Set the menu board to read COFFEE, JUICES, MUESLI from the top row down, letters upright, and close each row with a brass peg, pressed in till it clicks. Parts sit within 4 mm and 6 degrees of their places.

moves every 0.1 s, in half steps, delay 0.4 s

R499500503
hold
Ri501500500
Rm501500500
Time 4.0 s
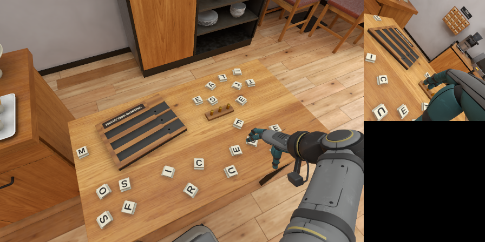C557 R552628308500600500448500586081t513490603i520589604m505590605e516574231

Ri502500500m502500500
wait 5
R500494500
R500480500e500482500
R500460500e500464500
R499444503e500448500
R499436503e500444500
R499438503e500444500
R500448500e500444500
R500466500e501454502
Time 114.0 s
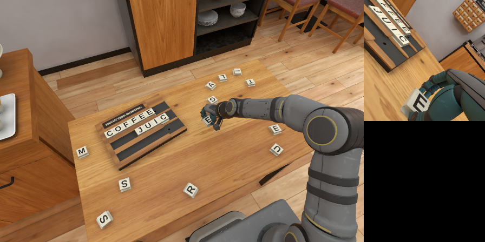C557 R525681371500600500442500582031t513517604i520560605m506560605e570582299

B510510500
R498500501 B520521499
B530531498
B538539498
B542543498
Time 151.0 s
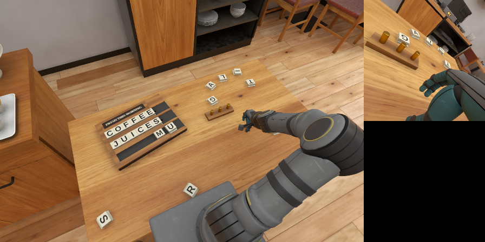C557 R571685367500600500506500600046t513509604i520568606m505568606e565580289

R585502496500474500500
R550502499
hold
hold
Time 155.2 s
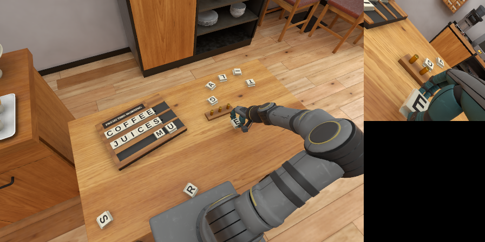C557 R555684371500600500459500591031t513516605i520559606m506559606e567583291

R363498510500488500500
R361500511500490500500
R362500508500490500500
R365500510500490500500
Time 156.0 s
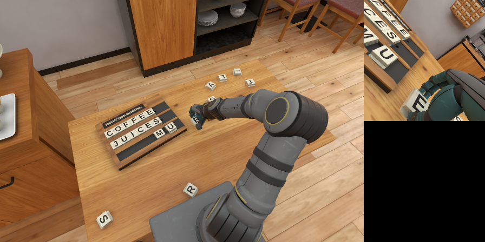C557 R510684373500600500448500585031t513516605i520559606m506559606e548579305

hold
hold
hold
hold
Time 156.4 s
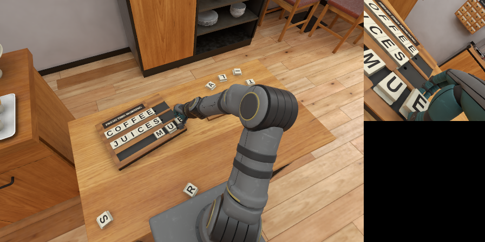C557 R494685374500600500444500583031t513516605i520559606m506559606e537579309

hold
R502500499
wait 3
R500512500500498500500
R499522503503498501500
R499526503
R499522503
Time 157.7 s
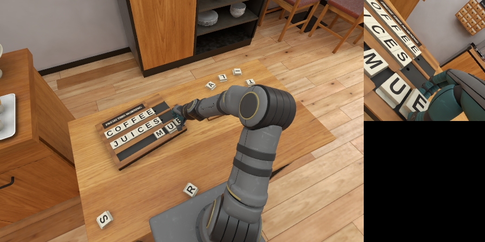C557 R493688375500600501444499583031t513516605i520559606m506559606e539582311

R455500470t502518496i499492498m499492497
R452500467t501513498i500494499m499494498e477492499
R460500473t500505499i500498499m500498499e481494500
R471500480t500499500i500501500m501501500e487498500
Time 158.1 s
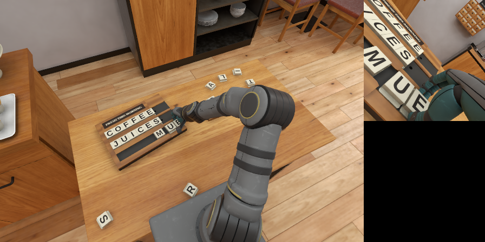C557 R492690374500600502444499583031t513516605i520559606m506559606e539583313

Rt501499500i500501500m501501500e492498501
Rt501498500i500502500m500502500
Rt501497500i500502500m500502500
Rt501494500i500507500m500507500
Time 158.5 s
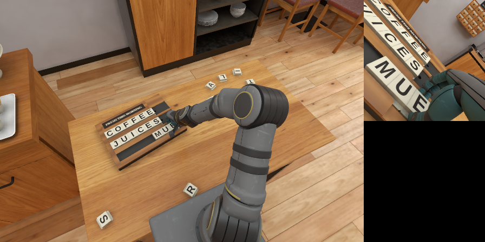C557 R485690369500600502444499583032t513515605i520559606m505559606e535582312

Rt501493500i500508500
Rt501492500i500509500
Ri500509500m499504500
R500500500t501491500i500503500m499503500
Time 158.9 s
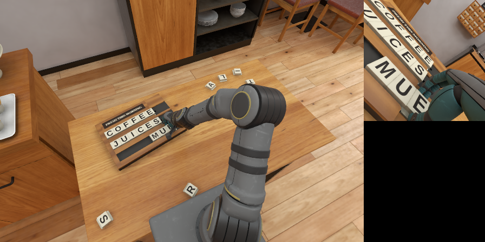C557 R483690368500600502443499582035t512514604i520561605m506562606e534582312

R501488497t501488500i500501500m499506500
R498478494t501487500m500506500
R486472477t500493500m500502500
R470478453499498498500t500503500
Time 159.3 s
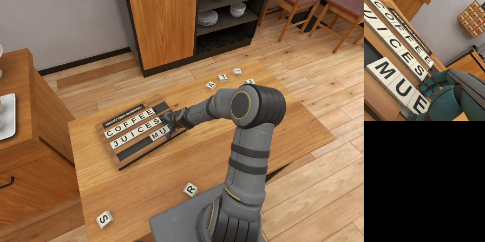C557 R483690368500600502443498582043t512513604i520570605m506567605e534582312

R451486419t500506500m500498500
R437494394e472476478
R428498380500496500500e469480481
R424500375e463484482
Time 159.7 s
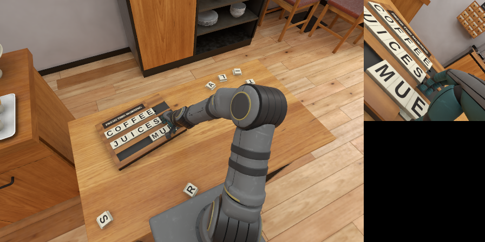C557 R482687367500600502444498583057t513502604i520571605m505572605e533579310

R424500375e453486484
R424500373498496501500e447488485
R424500375e442492489
R424500375e438498490
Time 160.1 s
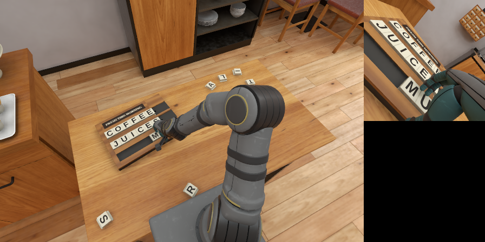C557 R473686352500600502443499582051t513507604i520571605m505571605e529575307

R424500375e435504494
R424500373498496501500e431510495
R424500373e425516497
R424498373e421522496
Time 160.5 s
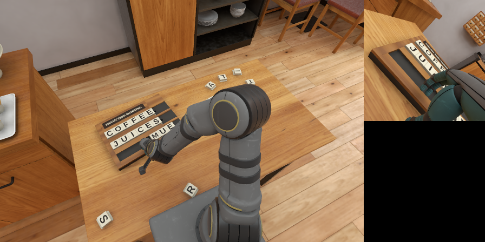C557 R461686332500600501441499581051t513507604i520571605m505571605e521573304

R424498375499496498500e416528493
R424498375e414534488
R424500375
R427500378498498501500
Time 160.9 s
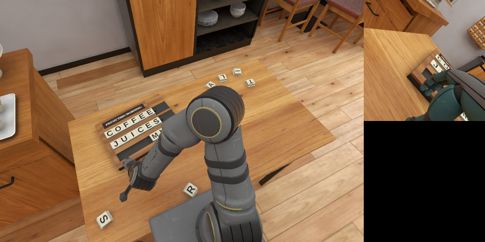C557 R448686311500600501440499580051t513507604i520571605m505571605e509574303

R440502399498498501500
R457502425
R476502459
hold
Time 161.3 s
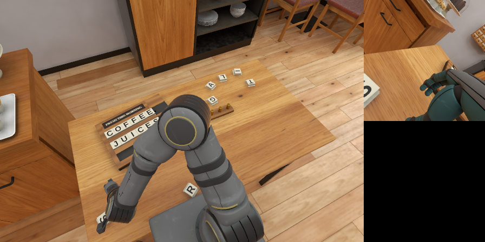C557 R436686291501600501439500579051t513507604i520571605m505571605e496579302

R497500497
hold
hold
hold
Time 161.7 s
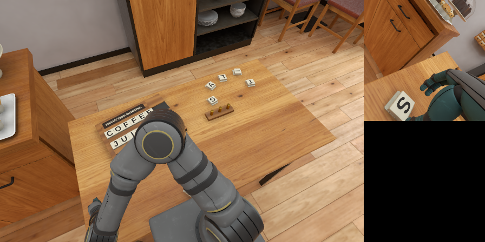C557 R428686277501600500438500579051t513507604i520571605m505571605e485584298

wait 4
R499514498500496500500
R496532495
R496542495500496500500
R499542496t499503500i500497500m500497500
R502532499t499505500i500495500m500495500
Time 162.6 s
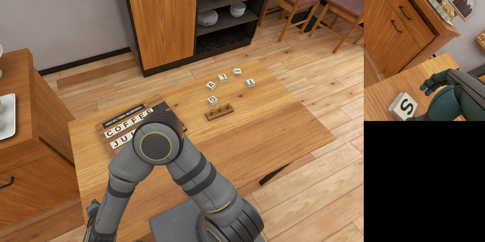C557 R427686276500600500438500578051t513507604i520571605m505571605e485584297

R503524501t500505500m500495500
Rt500505500i500495500m500495500
Rt500504500i500495500m500495500
Rt500504500i500495500m500495500
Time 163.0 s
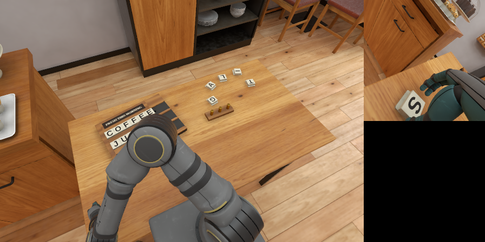C557 R426692275501600500436500577050t513508604i520570605m505570605e481588298

R501496502t500499500i500495500m500497500
R501486502t500505499i500498499m500498499
R503472503500498500500t501512498i499496499m500496498e518482505
R515454520498492501500t501519497i499494499m500494498e544460511
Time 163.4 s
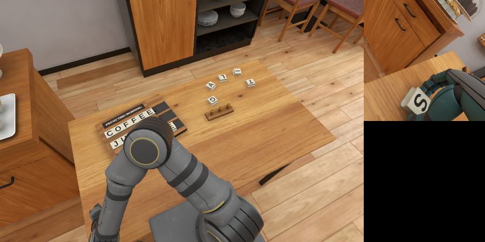C557 R426695275500600500436500577039t513513604i520564605m505564605e480590298

R529442543498482501500i499493499e574440516
R549448575501470502500i499491498m500492498e601428520
R565464597500462500500m500491498e617432519
R573482611500456500500
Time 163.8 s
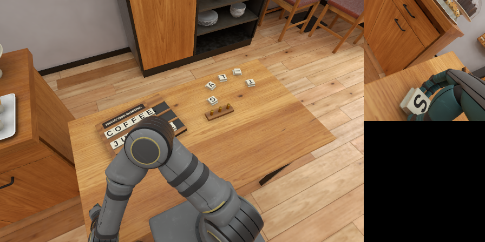C557 R426693275500600500436500577037t513513604i520562605m505562605e481589298

R579492615500454500500
R581498617500452500500
R583500616499452498500
R585500616499452498500
